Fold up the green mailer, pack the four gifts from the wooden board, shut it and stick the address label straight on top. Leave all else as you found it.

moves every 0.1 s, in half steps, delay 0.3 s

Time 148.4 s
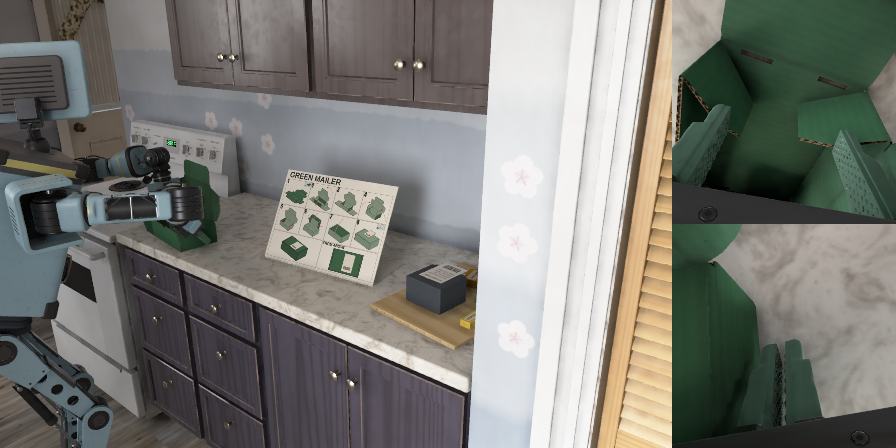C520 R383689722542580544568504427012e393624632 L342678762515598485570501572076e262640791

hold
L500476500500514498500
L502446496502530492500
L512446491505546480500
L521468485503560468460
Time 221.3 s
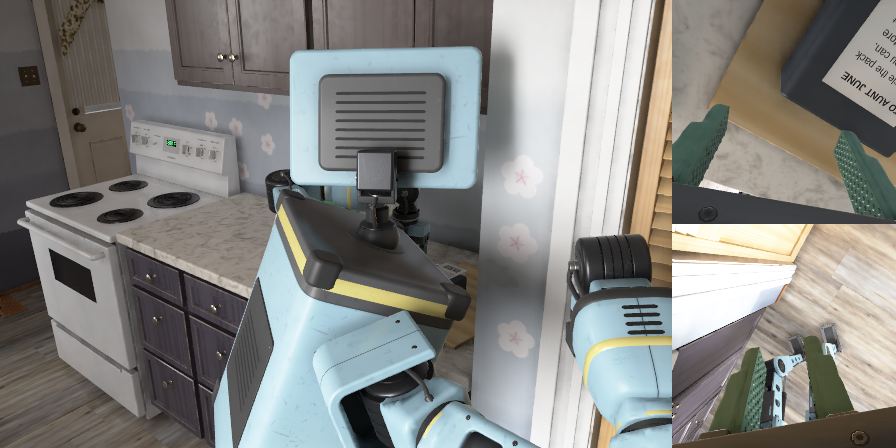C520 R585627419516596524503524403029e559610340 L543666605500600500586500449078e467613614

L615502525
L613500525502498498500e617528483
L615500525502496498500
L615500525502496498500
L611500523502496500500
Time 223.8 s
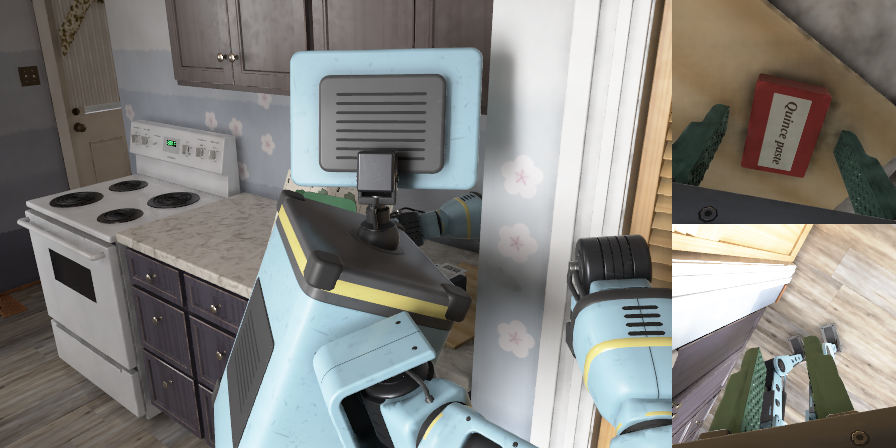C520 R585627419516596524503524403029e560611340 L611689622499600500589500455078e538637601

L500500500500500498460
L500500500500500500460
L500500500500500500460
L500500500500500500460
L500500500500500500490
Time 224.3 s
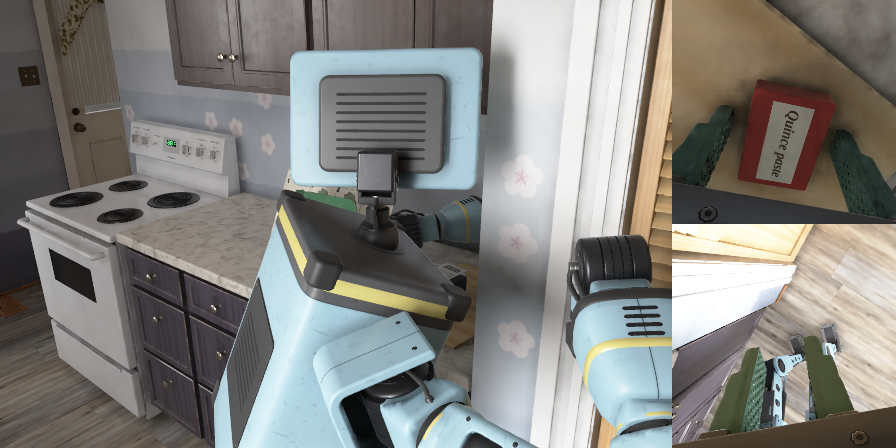C520 R585627419516596524503524403029e560611340 L611691622500600500589500455064e537639601

L500500500500500500490
L500500500500500500490
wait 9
L498448500
L496400498
L488386497
L474406493500502500500
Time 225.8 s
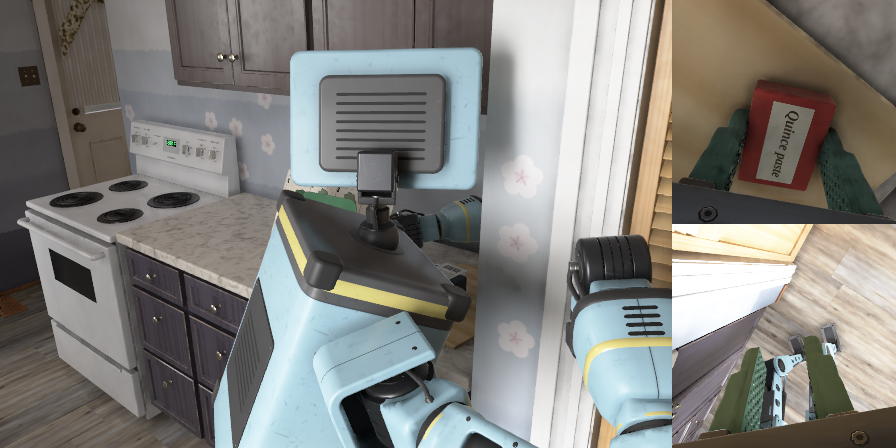C520 R585627419516596524503524403029e560611340 L611690622499600500589501455050e538639600

L445440487
L415472480500504500500
L395490475
L387496471498504502500
L383500471498504502500
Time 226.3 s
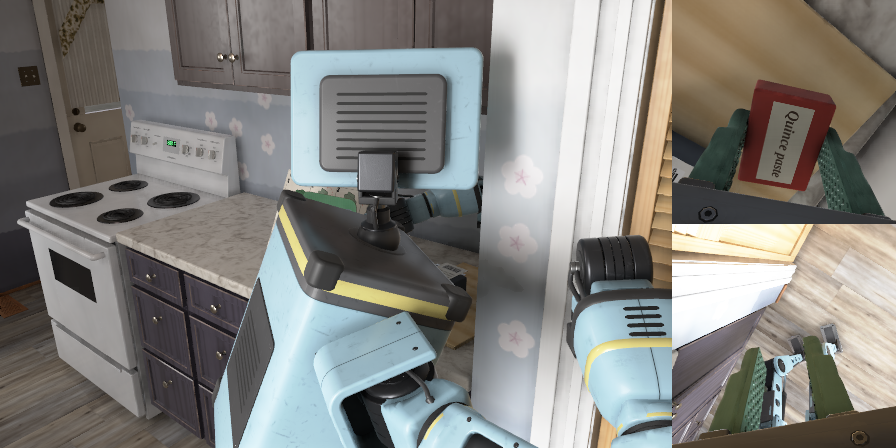C520 R585628419516596524503524403029e560611340 L603666620500600501589500455050e531630606

L383502471498504502500
L383502471498504502500
L381502469498504502500
L383500469
L383500469498504502500
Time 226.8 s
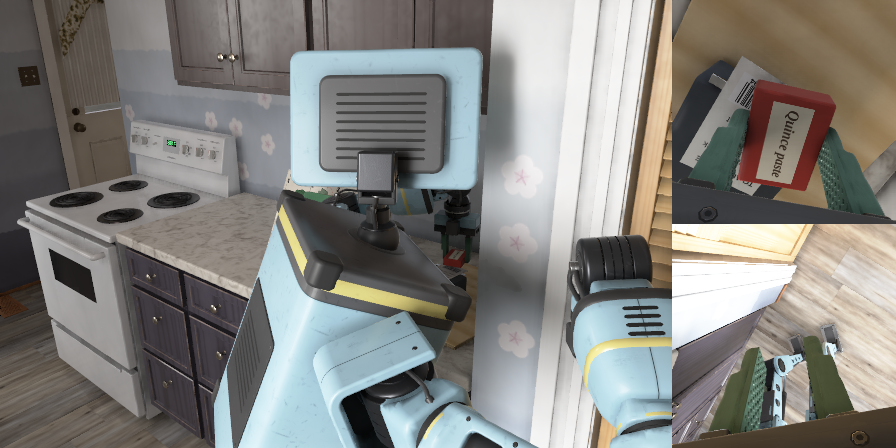C520 R585627419516596524503524403029e560611340 L572666613501600501587500451050e500629616

L383502471500504502500
L383502471500504500500
L383500471498504500500e383438441
L385500475498504502500e387450431
L390502493e395458423
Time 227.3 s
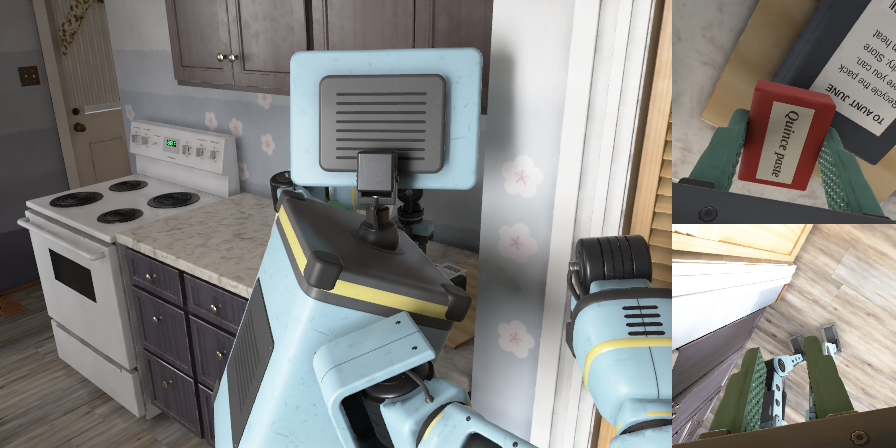C520 R585627419516596524503524403029e560611340 L540666605500600501586500448050e466613613

L395504513500504500500e406468418
L402504542500504500500e419480422
L407504566e441490435
L408504578500502502500e454498446
L410504578502504500500
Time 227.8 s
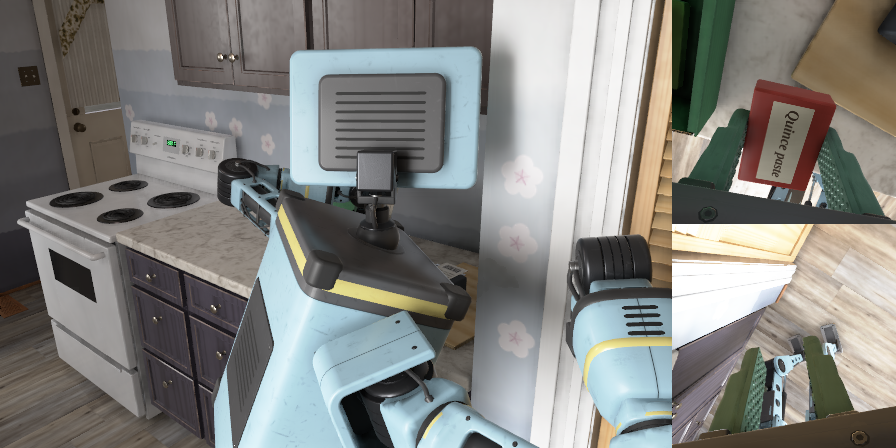C520 R585627419516596524503524403029e560610340 L510666604500600500584500445050e437599594

L410506578502504500500
L410506578
L412508576502502502500
L421516571502504502500e490518496
L444546552
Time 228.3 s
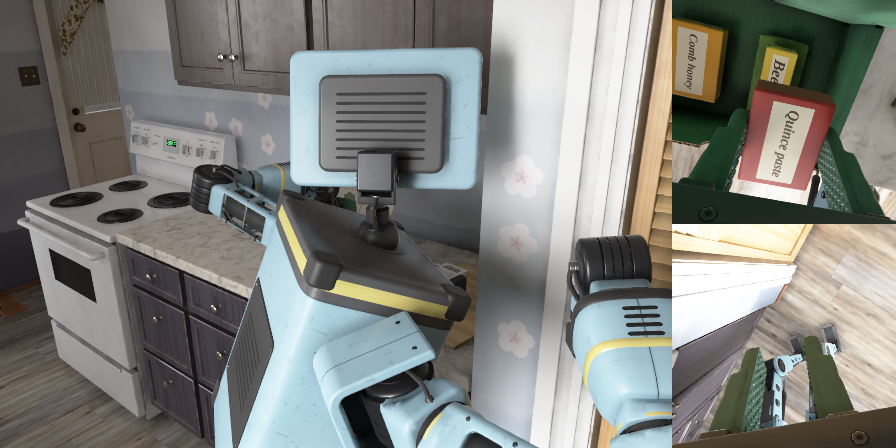C520 R585627419516596524503524403029e560611340 L485668624500600499582499443050e424599580

L471576529
L491580512
L500566504500500500511
L502538500
hold
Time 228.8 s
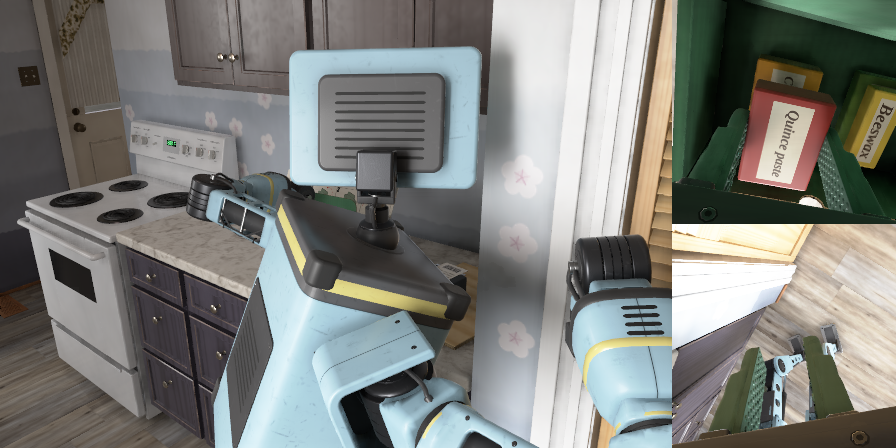C520 R585627419516596524503524403029e560610340 L469680637500600500581500441050e422604579

hold
hold
hold
L498452498500492500500e493490486
L500406494500484500468e491474476
L519408479498486498500e495472480
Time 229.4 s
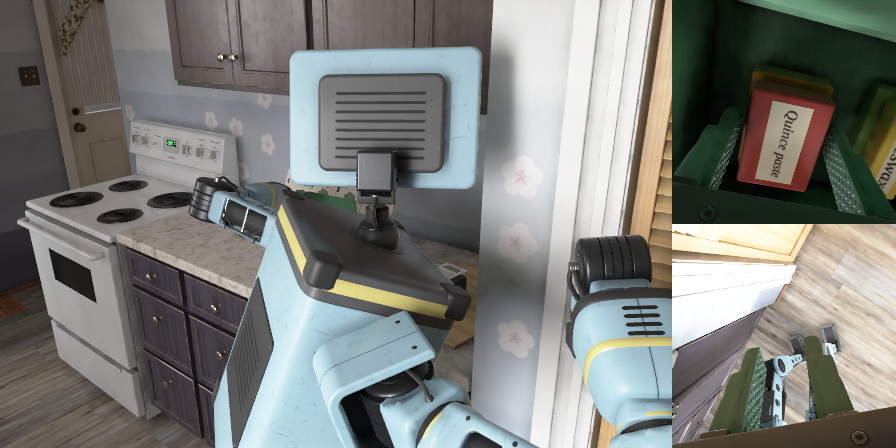C520 R585627419516596524503524403029e560610340 L470687637500600500581500441061e423606581

L546436462496490494500
L572464447494494490500
L589484438493498488500
L597492432493500488500
L597492428493502486500e511510523
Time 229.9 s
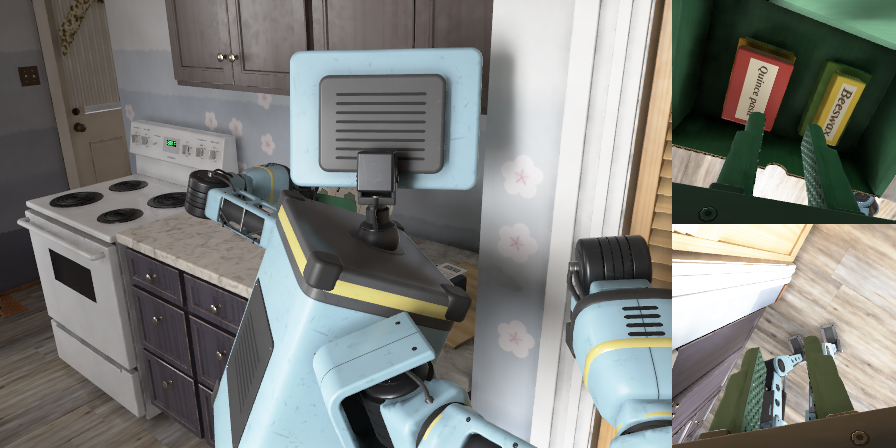C520 R585627419516596524503524403029e560611340 L476668631503600498587497450029e422601577

L597492428491502486500e515514529
L597492430491500486500e522512535
L597494430493500486500e528512539
L597492430493500486500e534514544
L595492430493500486500e542514548
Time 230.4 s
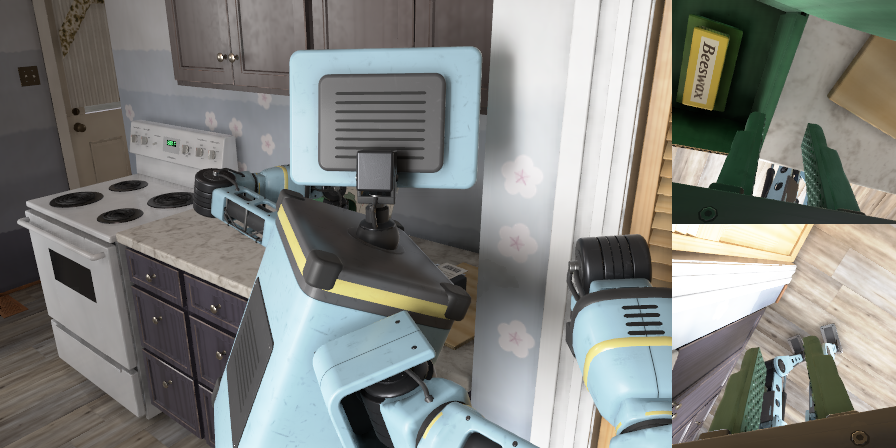C520 R585627419516596524503524403029e560610340 L502666613515599492585483451029e425602582

L595492430493500486500e550516552
L597492432493500486500
L591492436493500488500
L556494458494500492500
L519498487
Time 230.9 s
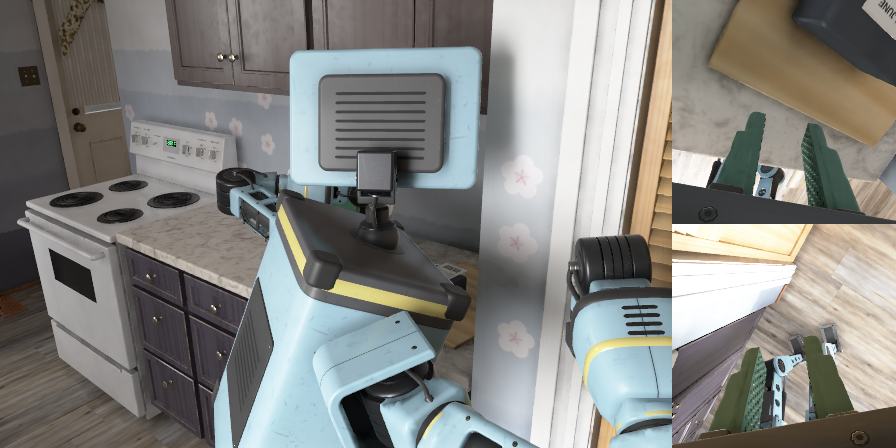C520 R585627419516596524503524403029e560610340 L529664594527595486582469452029e435605595

hold
hold
hold
hold
B500501501
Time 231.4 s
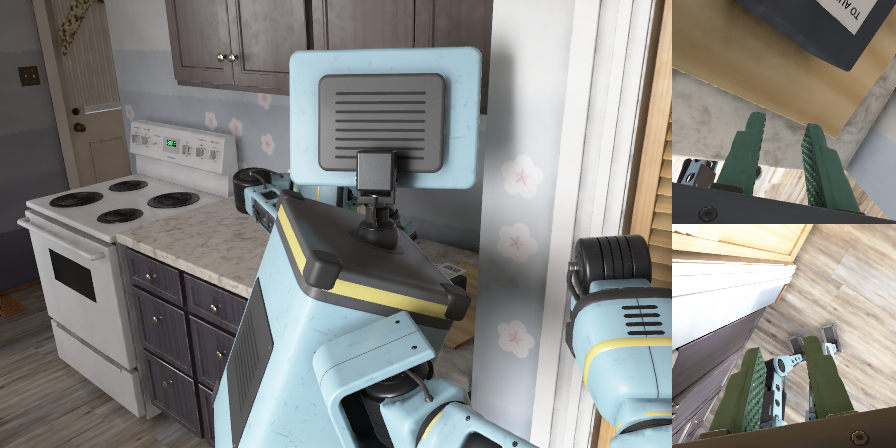C520 R585627419516596524503524403029e560610340 L539663587532593483581464453029e445607602

B498503503
B496507507
B495510511
B493513515
B491516518
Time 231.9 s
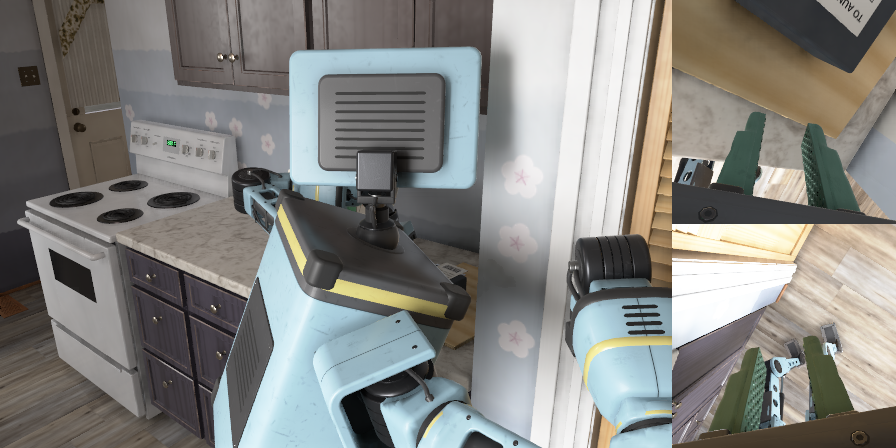C520 R585628420516596525504524403029e560610340 L538663588532593483581464454029e443607603

B489520521
B488523524
B487525527
B485527530
B483529532
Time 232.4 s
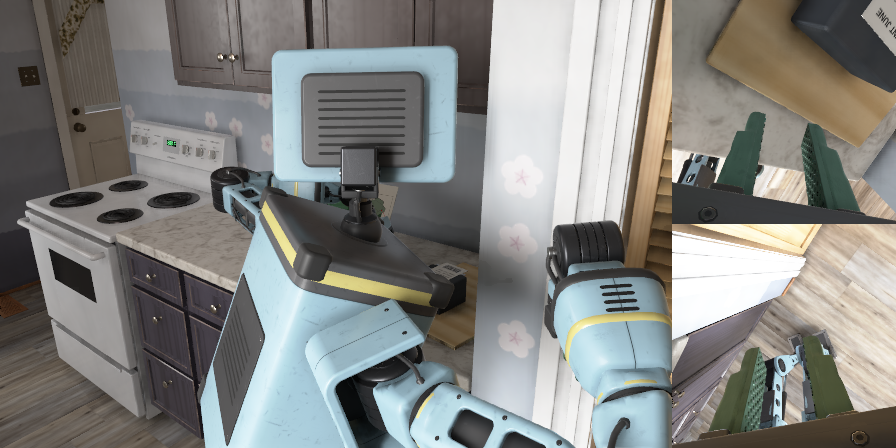C520 R581628434514596526510524404029e561610351 L523663598533593486584464459029e430607606

B482531535
B481533537
B481535538
B480536539
B479537541
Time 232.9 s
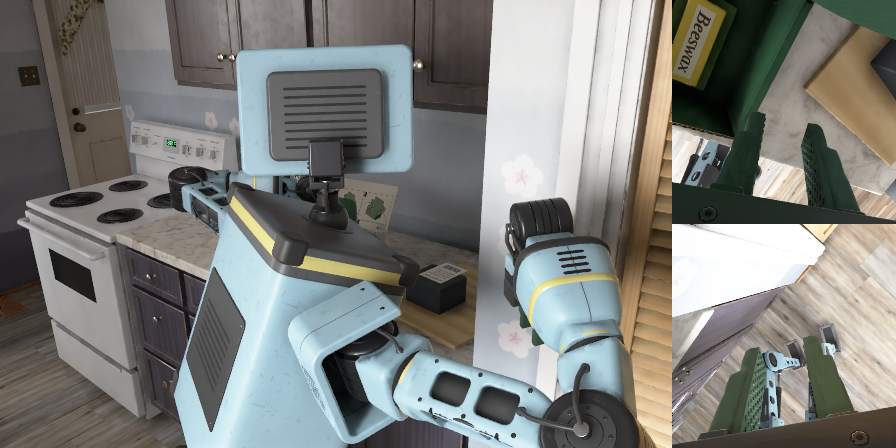C520 R572627459511596527522524405029e563610373 L494663614534593490588464470029e402607611

B479538542
B479538542
B478538542
B478538542
B479537541
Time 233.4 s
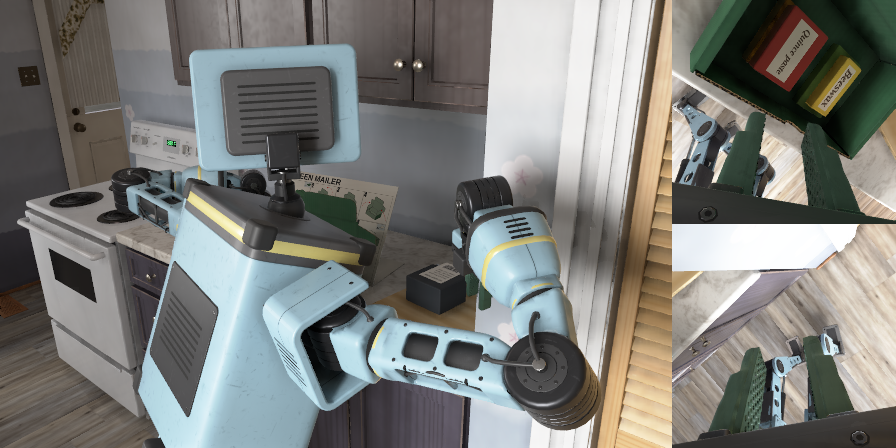C520 R557627488507596528536524410029e561610402 L456663630536593495592464484029e366607612

B479536540
B480535539
B481534538
B482533536
B483531534
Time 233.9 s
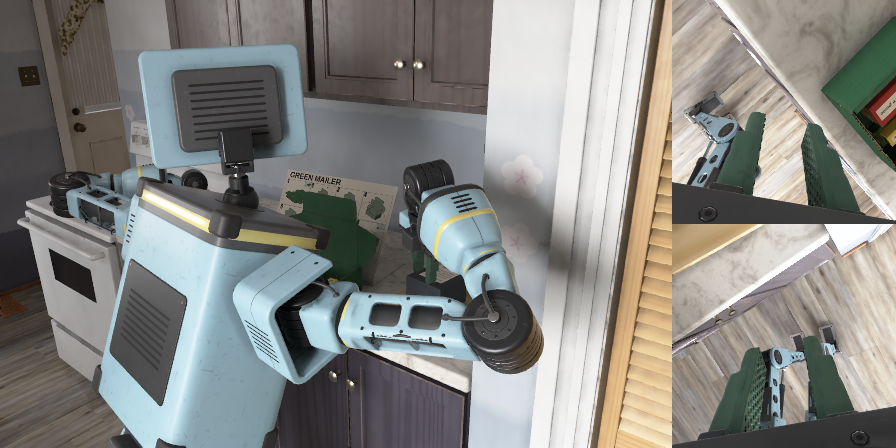C520 R537627515502596529550524417029e554610431 L415663639536593501593464499029e328607607

B484529531
B485526529
B487523526
B489521523
B490518520
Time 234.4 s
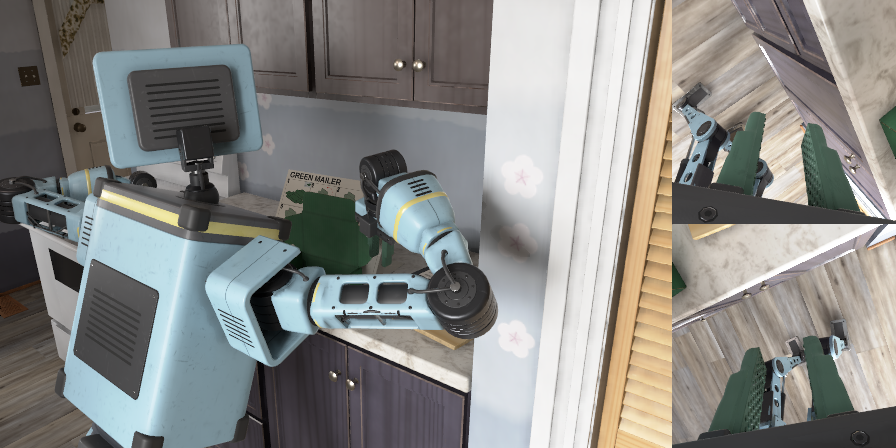C520 R517627535498596529560524424029e545610454 L380663642536593505593464511029e297607599

B492515516
B494512513
B496509509
B497505506
hold
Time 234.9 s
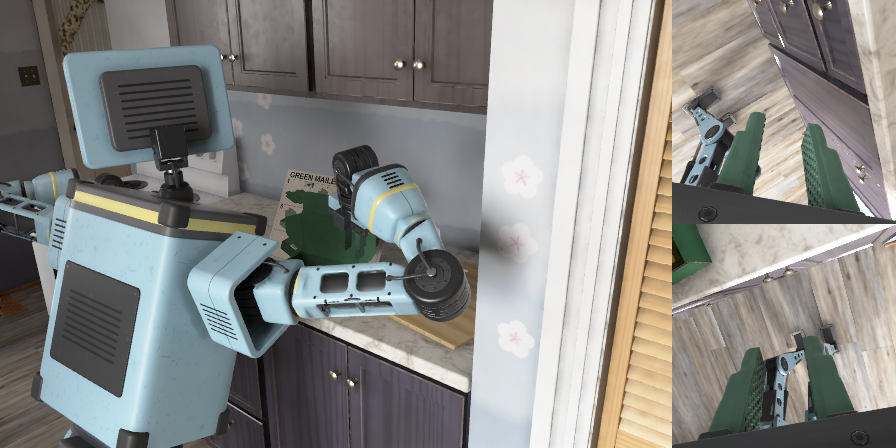C520 R504627545496596529566524429029e538610468 L359663641535593508592464518029e279607591

hold
hold
hold
hold
hold
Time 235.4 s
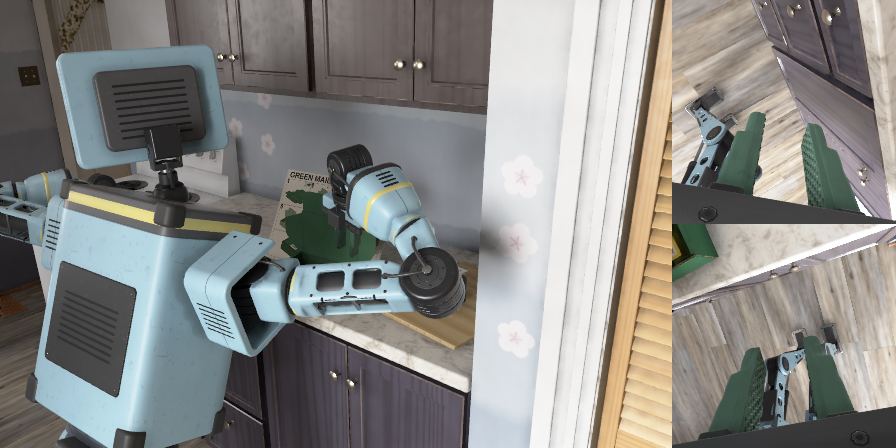C520 R502627547496596529567524430029e536610471 L356663641535593509591464519029e275607589

hold
R504502506500502502521 L508498502498500500472
R514512543497516516500 L548490510492498498500
R524522581493532530500 L591480520484498495500
R531528602490538536500 L613478529480498495500
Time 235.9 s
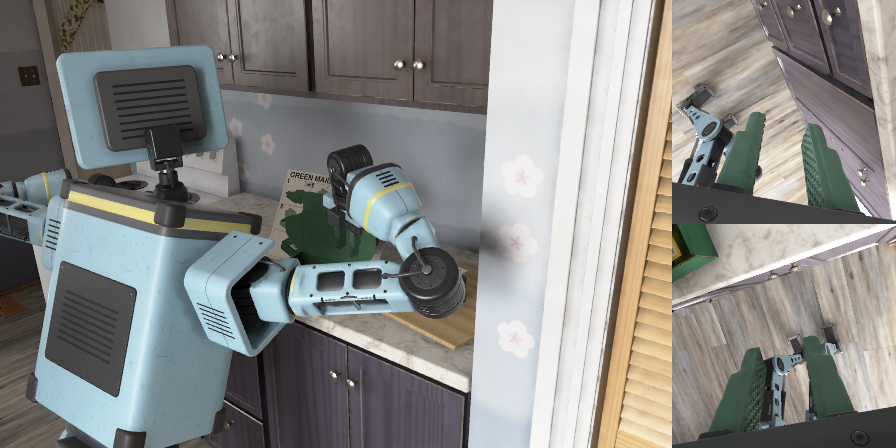C520 R502627547496596529567524430029e536610471 L356663641535593508591464519029e275607589

R531528606492538536500 L615476529478496495500
R531526602494538536500e509510562 L611474523480496495500
R530524599494540536500e505508564 L611474521480498495500e597554610
R531524602492540536500e503514570 L613474523480498495500
R531524606492540538500e499512570 L613472527480496495500
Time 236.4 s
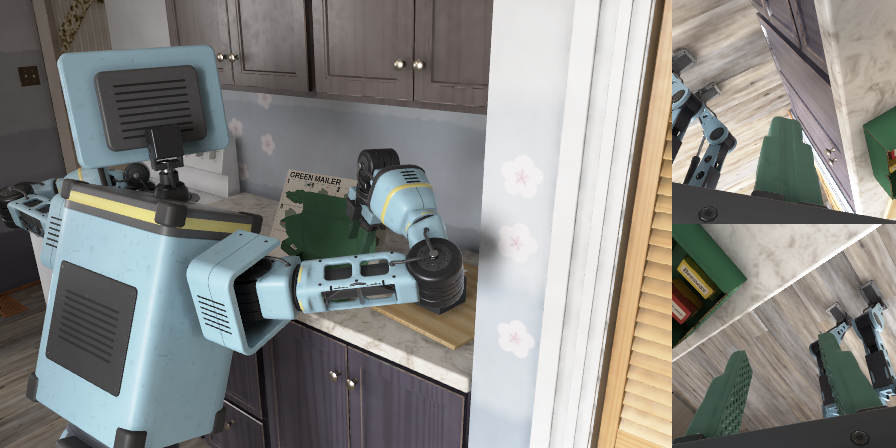C520 R509634570477594526535533412050e539613485 L381657647538592495589465528000e287617618

R529526605492540540500 L613476527480496495500
R523518605492542540500 L613474525482498493500
R513512607488546546500 L613474525480498493500
R505506608486548553500 L611472527480496495500
R499502612483550559500 L609472529478492495500
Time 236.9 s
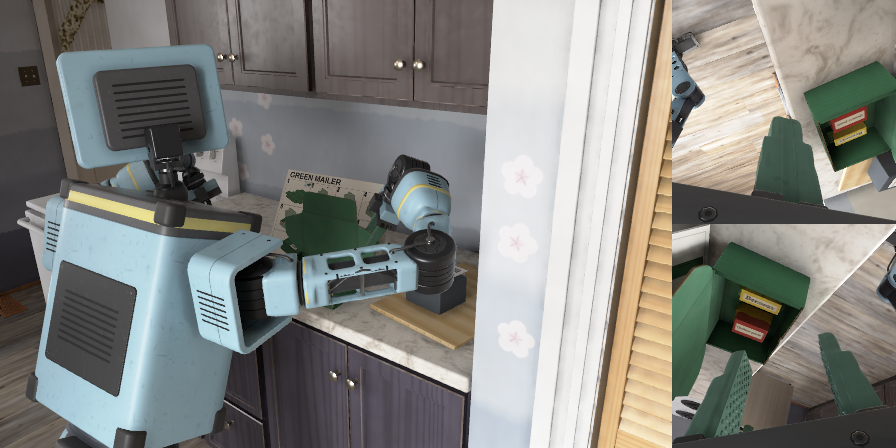C520 R517640598456584532488529405050e539616504 L412650654542588479587467536000e316628643

R495498606483548557500 L607470535474486495500
R495496566488530536500 L602466545466474498500
R499498524497512512500 L594460554460464500500
L580460556460462502500
L568464553460462502500
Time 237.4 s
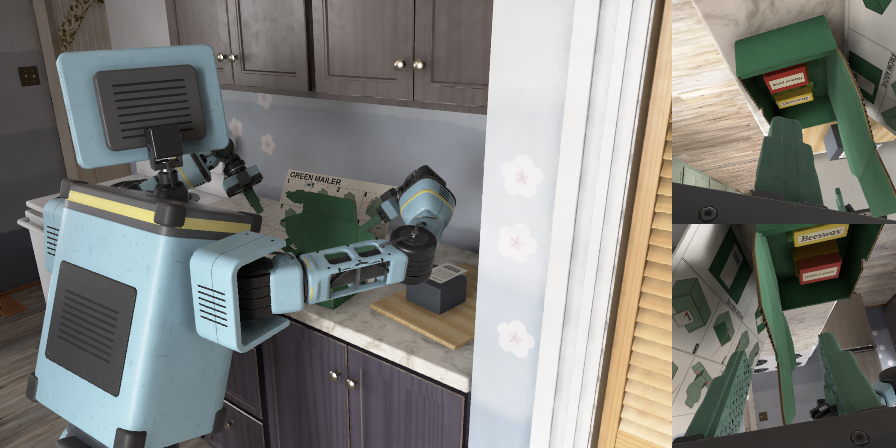C520 R518642626436563544442498419050e534622527 L442643662547580463582475551000e348629652

L556472547466466502500
L531484529482480501500
L508494510496492500500
hold
hold
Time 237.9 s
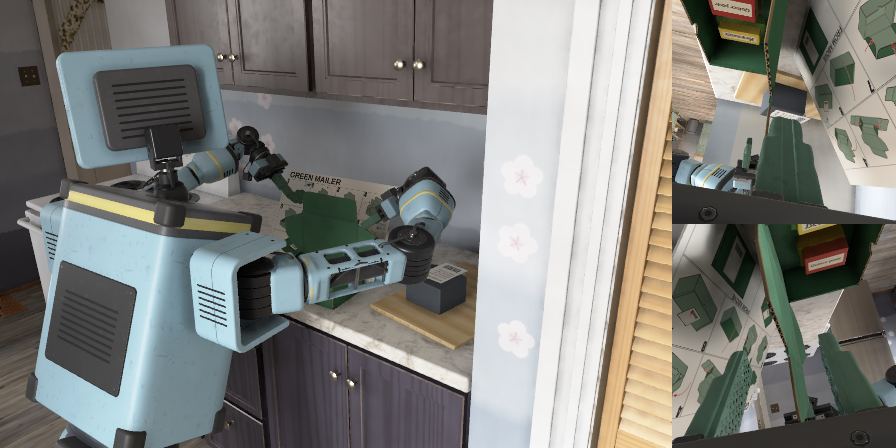C520 R518642627436562546440496420050e533622529 L462634674558567454562500579000e374621650

hold
R500500500
R500500500 L500500502
R502500502 L500500502
hold
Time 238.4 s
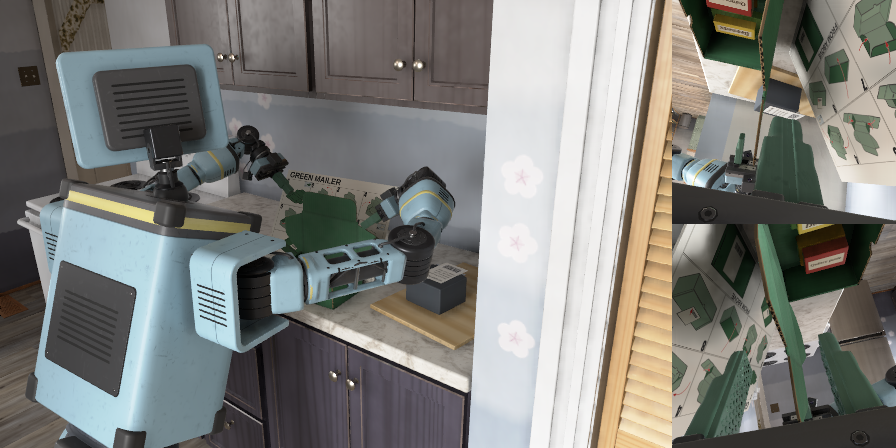C520 R518642627436561546440497420050e533622529 L462633675559567455560500580000e375621650

hold
hold
R484512509500500500490 L551500476498500496500
R469526521 L598502448496498494500
R465534524 L615504429
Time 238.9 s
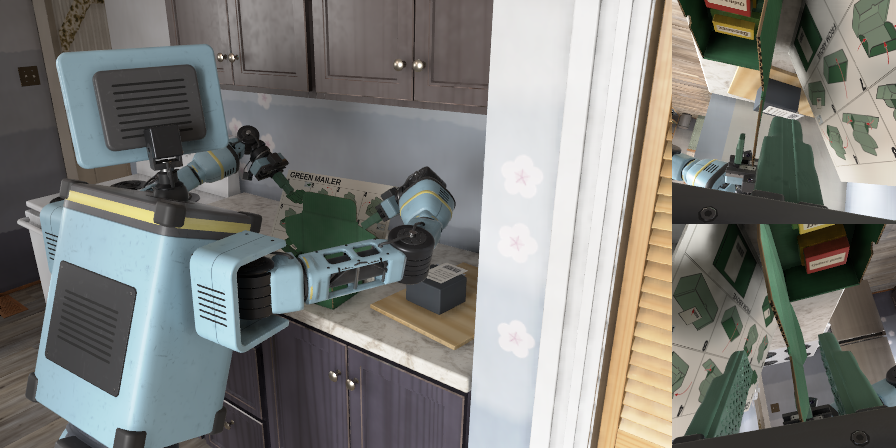C520 R519642627436561546440497420050e533622529 L462633675559567455560500580000e376620650

R465532524 L601500428498500500500
R463530524500498500500 L560498453
R465528524500498500460
R477518517
hold
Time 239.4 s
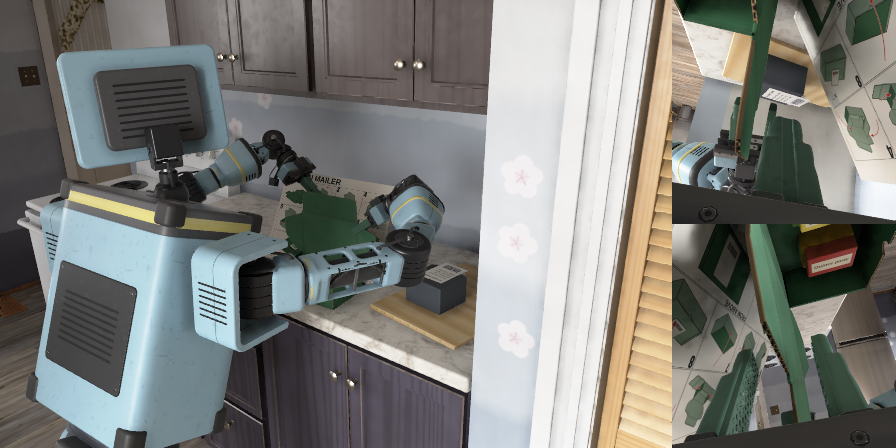C520 R510649633436561546440496420040e531626532 L485634660561565454560500580000e389621645

hold
L502500498
hold
L498500496
L485494479
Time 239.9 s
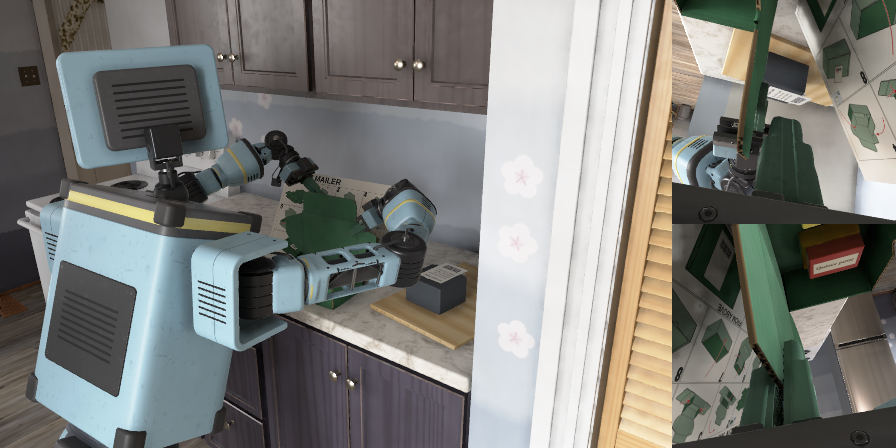C520 R507652635435562545440496420003e530627535 L486634660561564454560500580000e391621644

L470492461
L462502454
L462516452
L468534459
L473552467e454534510
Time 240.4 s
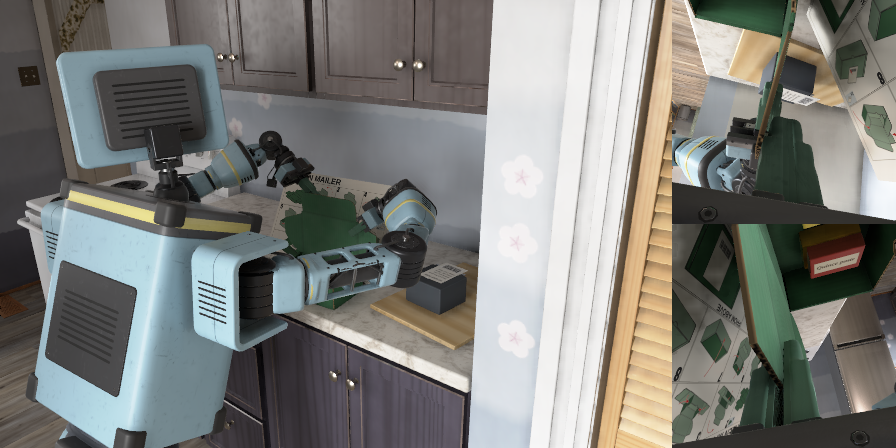C520 R506652635435562545441497419003e530627535 L482633654561565455560500580000e385623647

Re502492498 L481566477
L482568489
L460520504504500508500
R506498500498504502512 L433474513507500512532
L416468542511500519500
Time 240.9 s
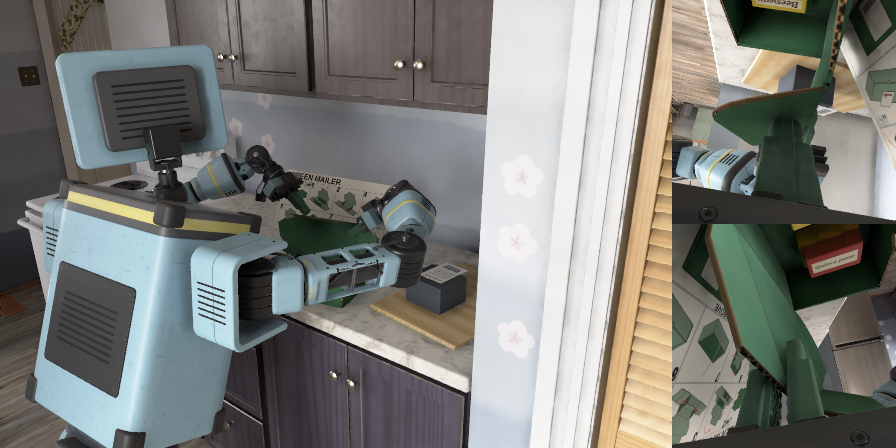C520 R506652635435561545442498419006e530627535 L475642645563563454560499580000e371632650

L417482568515500523500
L432502581519498529500
R504502498496500496500 L454514584521494533500
R523506483481498475500 L495524574522484541500
R543510468466498454500 L527530559522478547500
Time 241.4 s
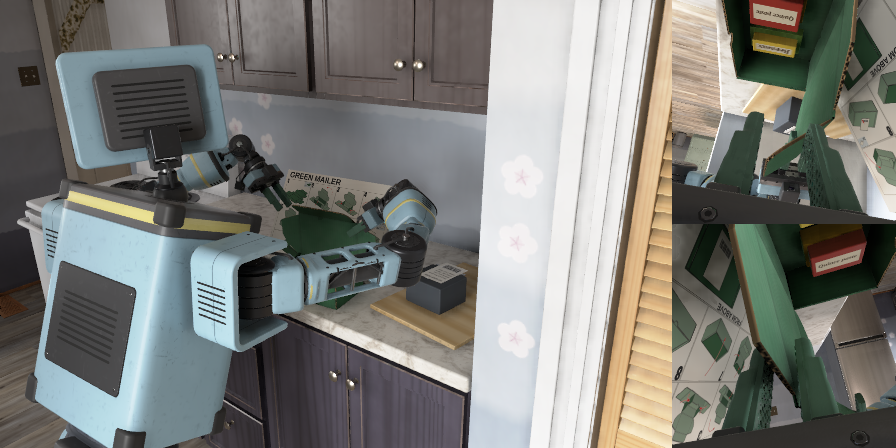C520 R507652635435561546440497420018e530627535 L457638656553575461559500581032e361627652

R556508460460498444500 L527520533515484533500
R556508458460498446500
R531502475474498465500
R508500492
R502502498498500498500
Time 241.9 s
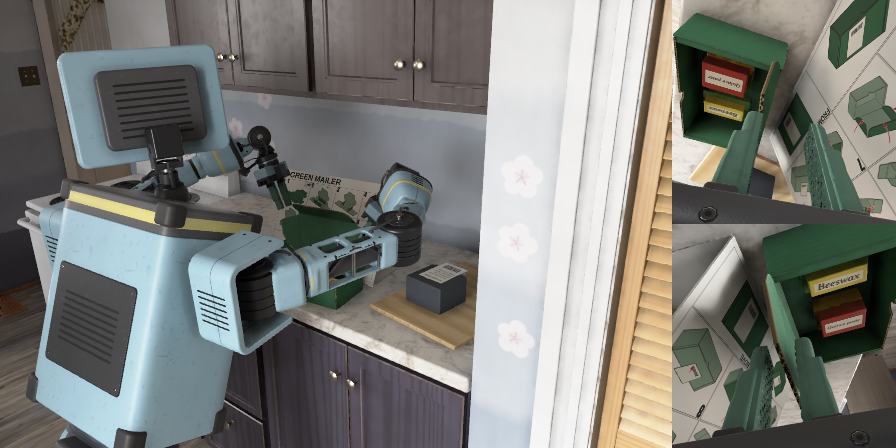C520 R517654628460588526440497420018e528616538 L457643670529593479548504588032e374616650

hold
hold
L500500500
R496500502
hold
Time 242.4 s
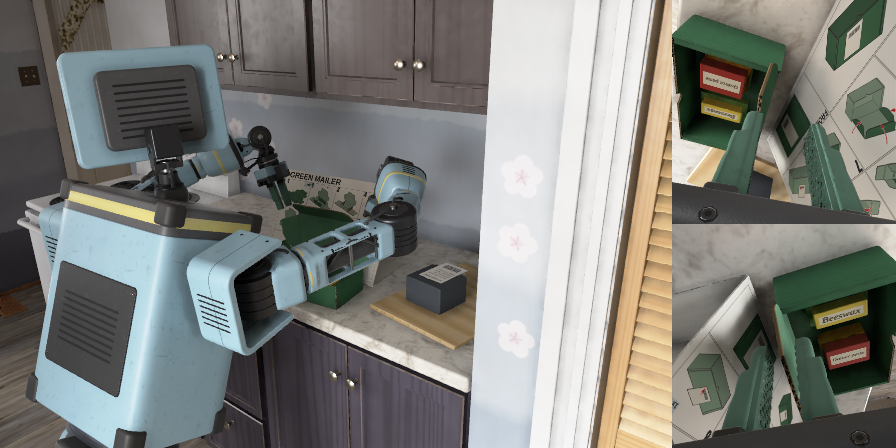C520 R519654626469593519440496420018e526612540 L457643670530593480548504588032e374616650

hold
hold
R500500498502498498500 L491506482506488496500
R500500498504498496500 L484514465512478493500
R498498498504498496500 L489526471508484494500
R498498498506496496500 L507538486502494498500
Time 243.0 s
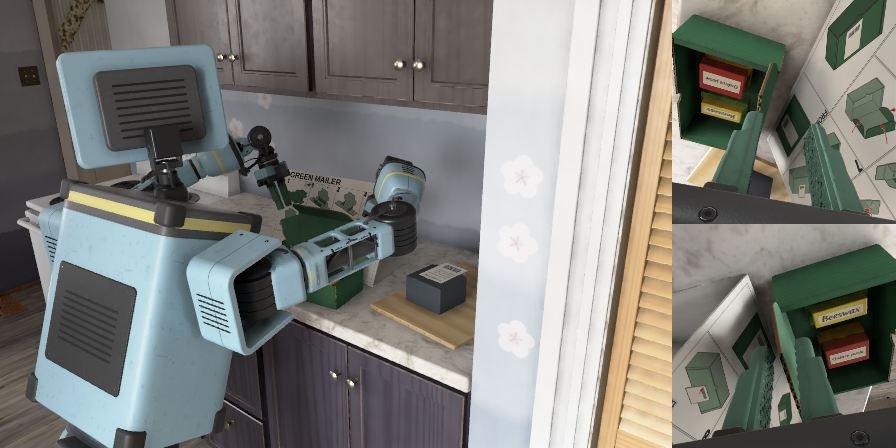C520 R519654626469593519440496420018e526612540 L457643671530593480548504588032e374616650

R502502500506496496500 L518548495
R504502500504498498482 L520546495500500500468
L510528496
L502510498
hold
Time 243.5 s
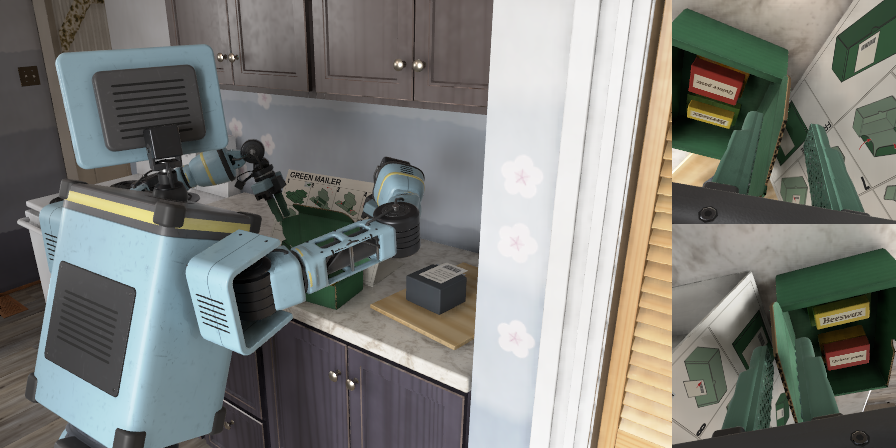C520 R519654626472593522443502418018e528612537 L457651665535593489538497592032e366622652

R500500500
hold
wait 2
R498500500500502500500 L500500500500498500500
R494500494502520500500 L498500494500480498500
R489500487502542500500e520486461 L497502488498460498500
